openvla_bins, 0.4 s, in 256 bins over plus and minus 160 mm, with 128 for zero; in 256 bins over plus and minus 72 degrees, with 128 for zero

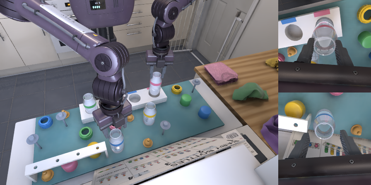R -83 128 578, -3 68 73, 81 -41 41, 60. L 81 -80 760, -3 68 73, 100 -2 6, 40. Base. Camera 670, 3 -68 -73

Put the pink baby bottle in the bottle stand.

126 141 143 128 128 128 139 127 142 142 128 128 128 70 128 128 128
